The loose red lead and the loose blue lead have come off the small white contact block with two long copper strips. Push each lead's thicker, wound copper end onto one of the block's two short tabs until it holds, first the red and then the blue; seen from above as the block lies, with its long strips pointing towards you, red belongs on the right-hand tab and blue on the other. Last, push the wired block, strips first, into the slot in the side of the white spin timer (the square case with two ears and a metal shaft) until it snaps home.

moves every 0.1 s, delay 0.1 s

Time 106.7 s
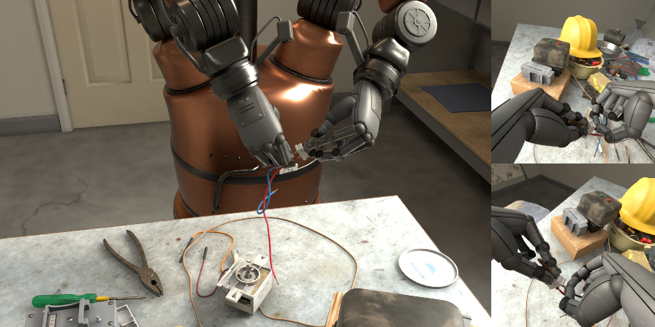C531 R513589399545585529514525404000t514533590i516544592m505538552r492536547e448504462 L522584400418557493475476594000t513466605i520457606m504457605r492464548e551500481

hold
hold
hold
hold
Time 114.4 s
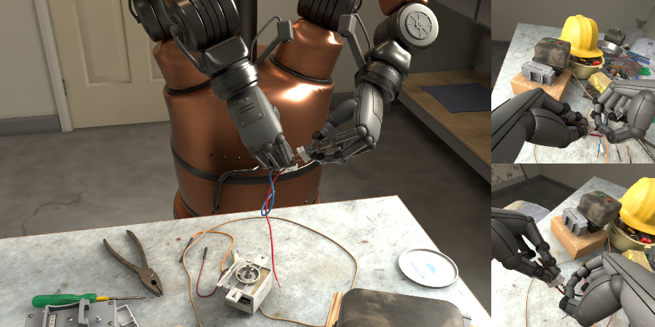C531 R513589399545585529514525404000t515533591i516544592m505537556r492535550e448504462 L523585399418557493475475594000t513466604i520457606m505457605r492464548e552500480

hold
hold
hold
hold
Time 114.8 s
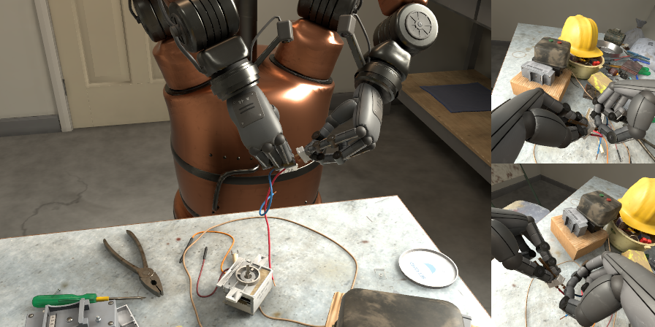C531 R513589399545585529514525404000t515533591i516544592m505537556r492535550e448504462 L523585399418557493475475594000t513466604i520457606m505457605r492464548e552500480

hold
hold
hold
hold
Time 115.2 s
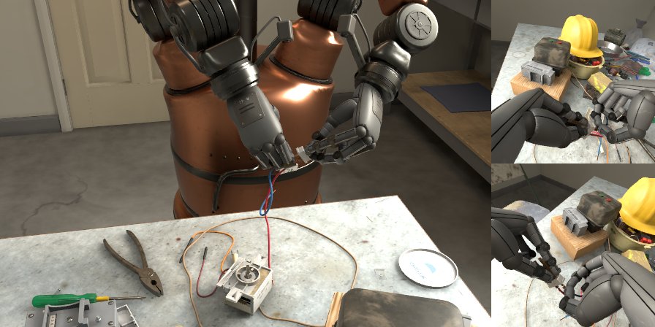C531 R513589399545585529514525404000t515533591i516544592m505537556r492535550e448504462 L523585399418557493475476594000t513466604i520457606m505457605r492464548e552500480

hold
hold
hold
Rt501503498
hold
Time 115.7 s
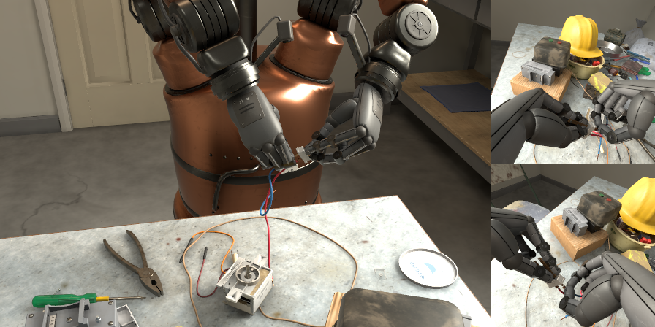C531 R513589399545585529514525404000t515533591i516544592m505537556r492535550e448504462 L523585399418557493475476594000t513466604i520457606m505457605r492464548e552500480

L500500501
hold
Lt501493498
hold
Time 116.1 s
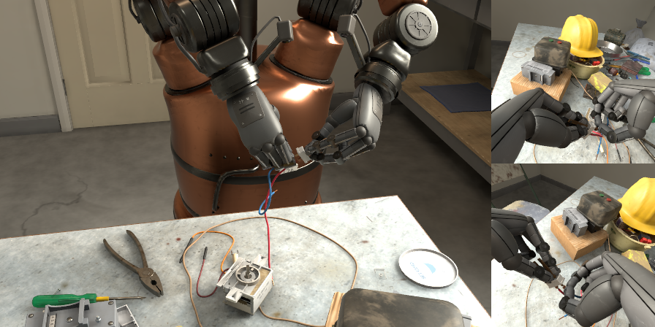C531 R513589399545585529514525404000t515533591i516544592m505537556r492535550e448504462 L523585400418557493475475594000t513466604i520457606m505457605r492464548e552500480

L499499501
hold
hold
L500500500
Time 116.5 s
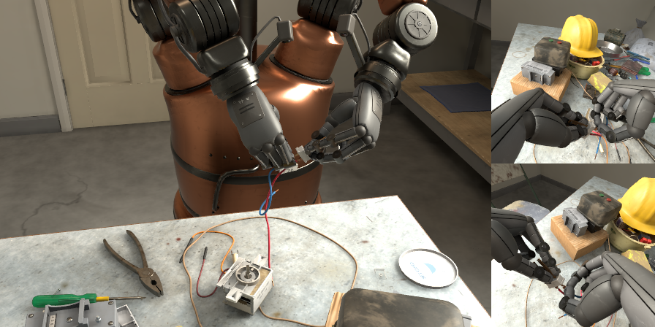C531 R512589399545585529514525404000t515533591i516544592m505537556r492535550e448504462 L522585400418557493475476594000t512466604i520457606m505457605r492464548e552500481

hold
hold
hold
hold
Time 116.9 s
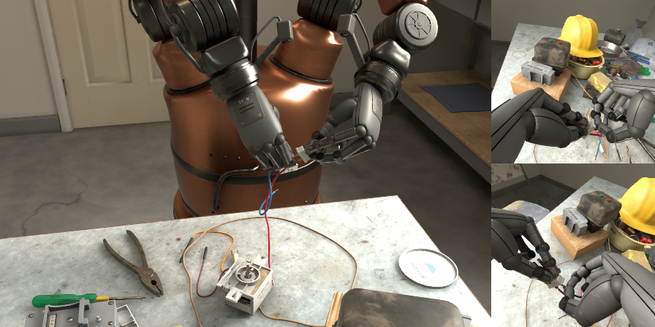C531 R513589399545585529514525404000t515533591i516544592m505537556r492535550e448504462 L523585400418557493475476594000t512466604i520457606m505457605r492464548e552500481

hold
hold
hold
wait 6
L499499501
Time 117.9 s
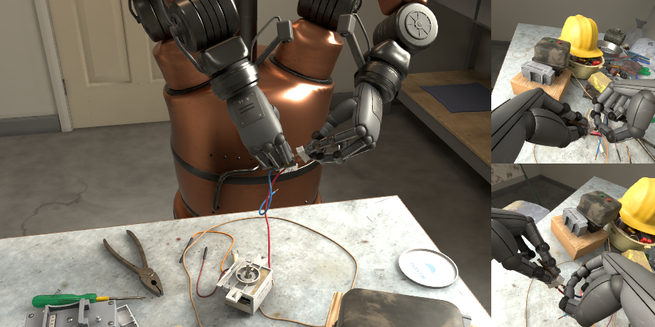C531 R513589399545585529514525404000t515533591i516544592m505537556r492535550e448504462 L523585400418557493475476594000t512466604i520457606m505457605r492464548e552500481

hold
hold
hold
hold
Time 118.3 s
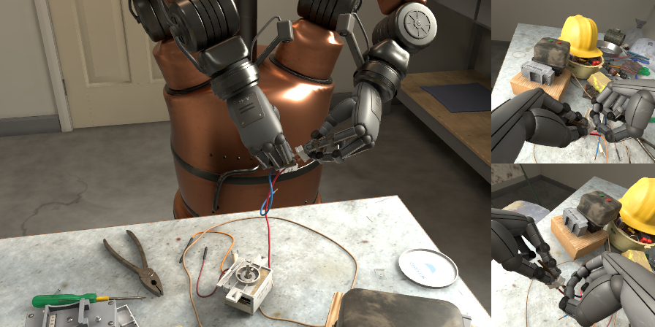C531 R513589399545585529514525404000t515533591i516544592m505537556r492535550e448504462 L522585400418557493475476594000t512466604i520457606m505457605r492464548e552500481

hold
hold
L500501500500500502500
L500501500499500503500
L500502501499499504500
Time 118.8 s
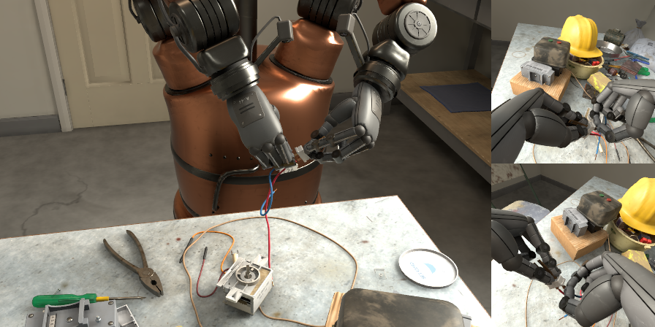C531 R513589399545585529514525404000t515533591i516544592m505537556r492535550e448504462 L522585400417555493475475594000t513466604i520457606m505457605r492464548e552501480

L500502501499499505500
L499502501499499506500
L499502501499499506500
L500501501499499504500
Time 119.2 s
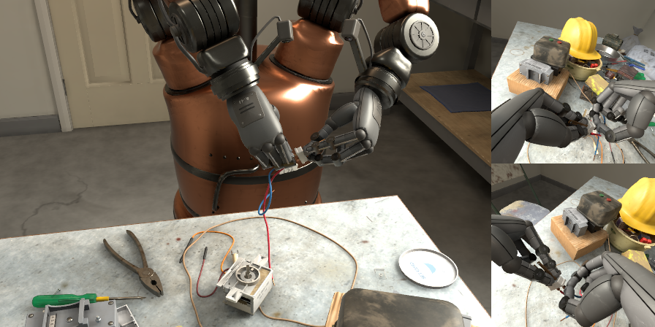C531 R513589399545585529514525404000t515533591i516544592m505537556r492535550e448504462 L522586400414550491476475594000t513466604i520457606m505457605r492464548e553502479

hold
hold
hold
hold
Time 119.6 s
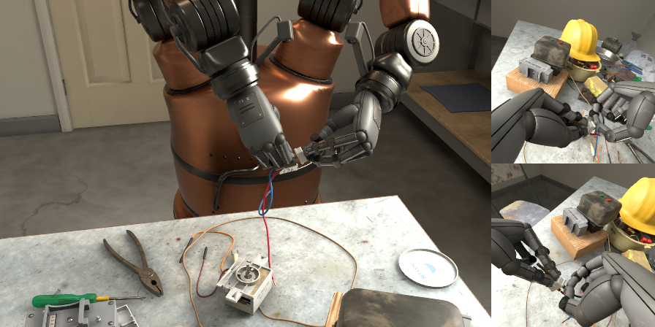C531 R513589399545585529514525404000t515533591i516544592m505537556r492535550e448504462 L522586400412546490476475594000t513466604i520457606m505457605r492464548e554502478

hold
hold
L499499500
hold
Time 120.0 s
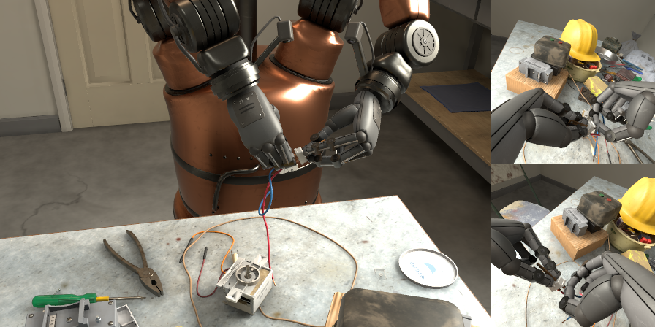C531 R513589399545585529514525404000t515533591i516544592m505537556r492535550e448504462 L522586400412547490476475594000t513466604i520457606m505457605r492464548e553502478

L499500499
L499500499
hold
hold
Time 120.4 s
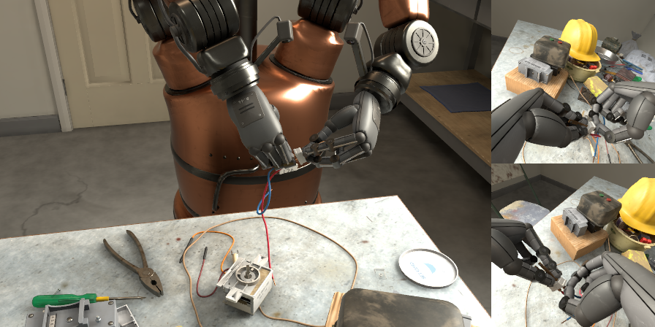C531 R512589399545585529514525404000t515533591i516544592m505537556r492535550e448504462 L522586400412547490476475594000t513466604i520457606m505457605r492464548e553502478

hold
hold
hold
hold
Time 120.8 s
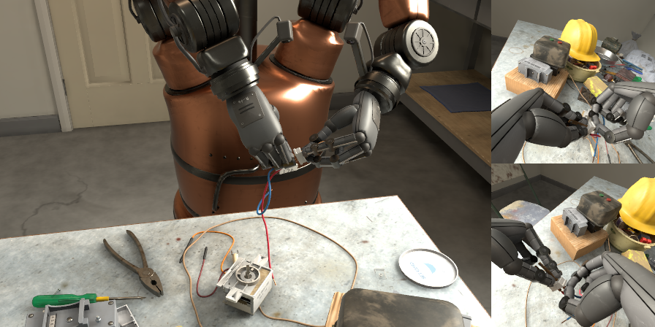C531 R512589399545585529514525404000t515533591i516544592m505537556r492535550e448504462 L522586400412547490476475594000t512466604i520457606m505457605r492464548e553502478

Rt501503499i500498499
Rt500501500i500499500
Rt500499500i500501500
Rt500496500i500503500
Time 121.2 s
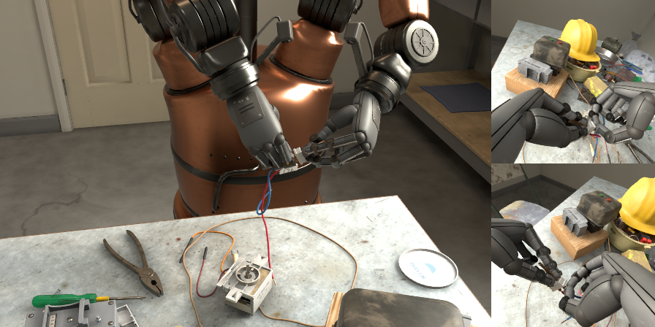C531 R513589399545585529514525404000t515533591i516544592m505537556r492535550e448504462 L522586400412547490476475594000t512466604i520457606m505457605r492464548e553502478

Rt500495500i499507500m500500502r500499502
Rm500499504r500499503
Rm500499504r500499504
Rm500500504r500500503
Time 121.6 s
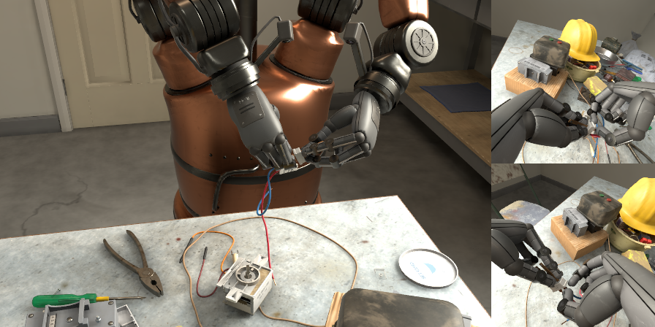C531 R513589399545585529514525404002t515529591i516549592m505537558r492534552e448504462 L521586400412547490476475594000t513466605i520457606m505457605r492464548e553502478

Rr500500502
Rm500500502
Rr500500501
hold
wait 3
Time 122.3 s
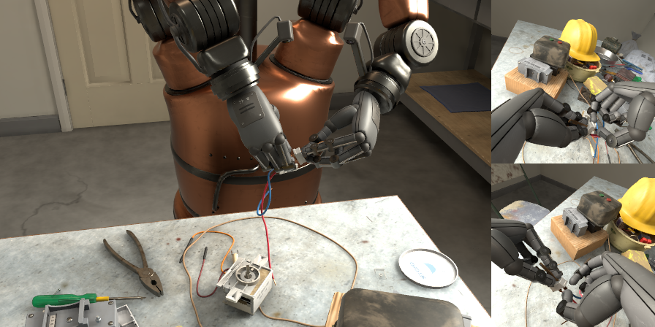C531 R513589399545585529514525404003t515528591i515551592m505536562r492534555e448504462 L521586400412547490476475594000t513466605i520457606m505457605r492464548e553502478

R499502501
R498503501
R499504501
R500504501
hold
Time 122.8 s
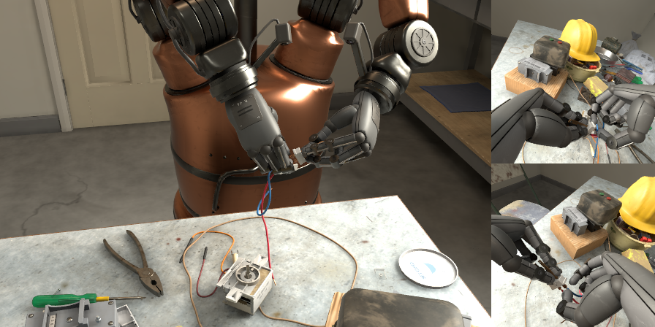C531 R512590399545585529514525404003t515528591i515551592m505536562r492534555e448504461 L521586400412547490476475594000t513466605i520457606m505457605r492464548e553502478

R500501501
hold
hold
R501500501
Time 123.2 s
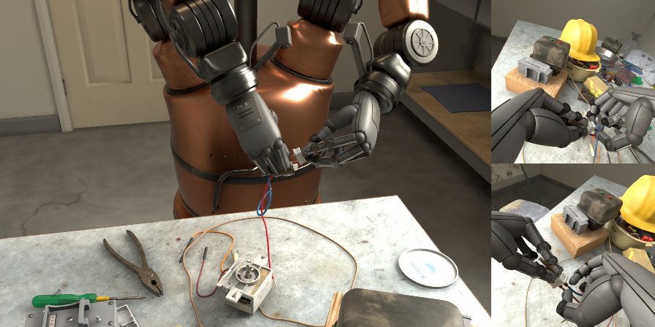C531 R512591400545585529514525404003t515528591i515551592m505536562r492534555e448504461 L521586400412547490476475594000t513466605i520457606m505457605r492464548e553502478

R502501501
hold
hold
hold
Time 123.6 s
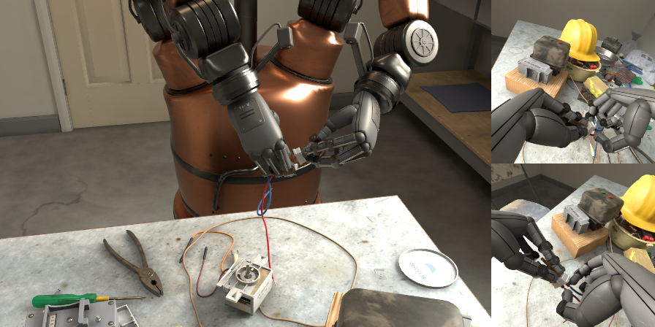C531 R513591400545585529514525404003t515528591i515551592m505536562r492534555e448504461 L521586400412547490476475594000t513466605i520457606m505457605r492464548e553502478

Rt500505500i501495500
hold
Ri500494500
Rt500504499i500494499
Ri500496499
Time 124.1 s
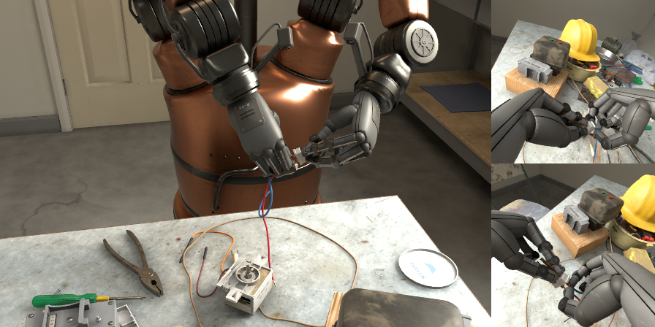C531 R513591400545585529514525404000t515532591i516545592m506536562r492534555e448504461 L521586400412547490476475594000t513466605i520457606m505457605r492464548e553502478

Rt500502498i501497498
Rt501507496i502493496m500500498r500500498
Rt501511494i502489493m500500497
Rt502511494i502489493r500500497
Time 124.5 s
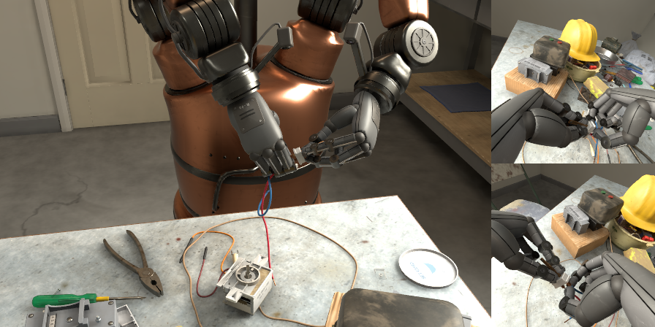C531 R513591400545585529514525404000t515534590i518543592m506536561r492534554e448504461 L521586400412547490476475594000t513466605i520457606m505458605r492464548e553502478

Rt501508495i500491494m500500497
Rt501505498i500494497m500500497r500500498
Rt501504498i501495497r500500498
Rm500500497r500500498
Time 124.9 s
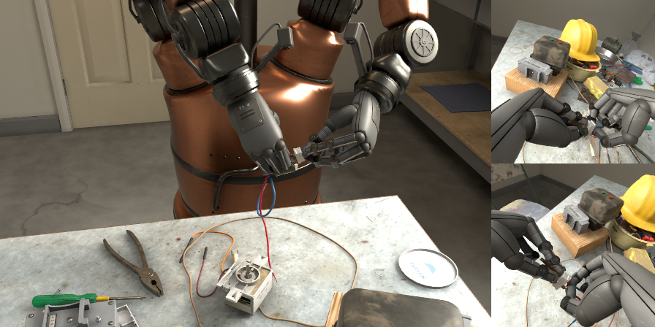C531 R513591400545585529514525404000t514535590i516543592m506537558r492534552e448504461 L521586400412546490476475594000t513467605i520457606m505458604r492464548e553502478

Rr500500498
Rm500500497r500500498
hold
Rm500500498r500501498
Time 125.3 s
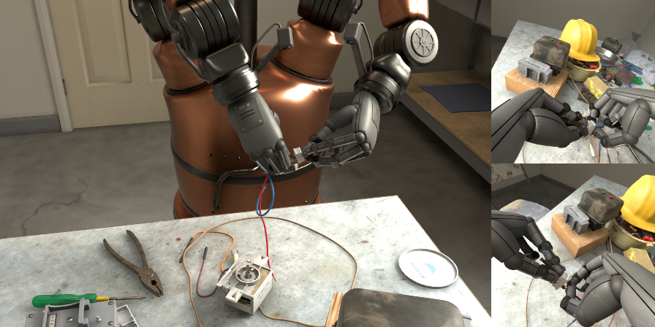C531 R513591400545585529514525404000t514535590i516543592m506537554r492534549e448504461 L521586400412547490476475594000t513467605i520457606m505458604r492464548e553502478

hold
hold
Rm500501499r500501499 Lt499492497m500501499
Rt501504498i501496497
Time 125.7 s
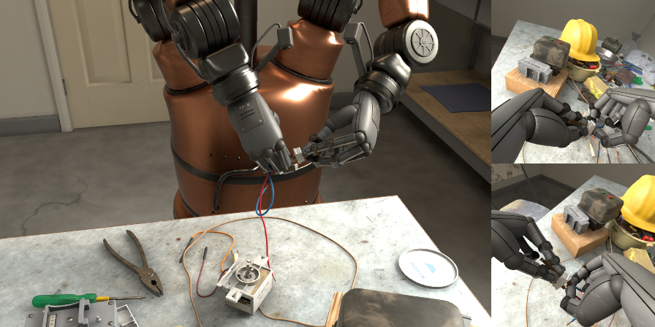C531 R513591400545585529514525404000t514535590i516543592m506537553r492535548e448504461 L521586400412547490476475594000t513467605i520457606m505458604r492464548e553502478

Rt501500499i500500498m500500502r500500502
Rt501495501i500506500m500499506r500499504
Rt501493501i499508500m500498507r500499504
Rt500493501i499508500m499500507r500499505
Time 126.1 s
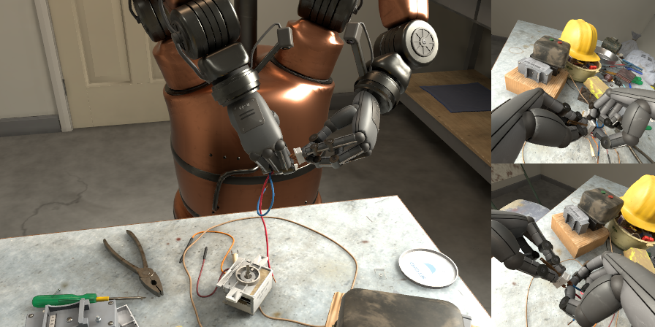C531 R513591400545585529514525404000t515532590i516546591m506536556r492535550e448504461 L521586400412546490476475594000t512466604i520457606m505457605r492464548e553502478

Ri499504500r500499505
Rt500498500
hold
Rt500501500m500500501
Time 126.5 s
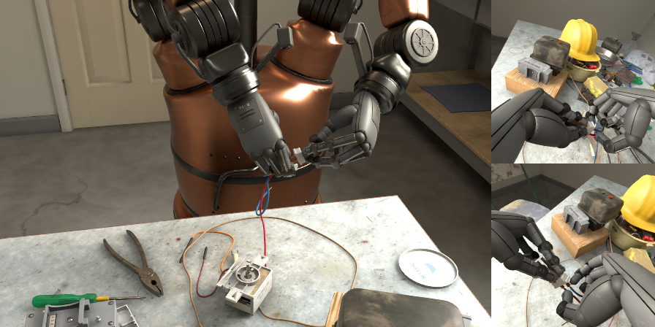C531 R513591400545585529514525404005t515527590i515552591m505537562r492534555e448504461 L521586400412547490476475594000t512466604i520457606m505457605r492464548e553502478

Lt500494499i499503499m500504499
hold
hold
R500499500 Lt501492497i500502499
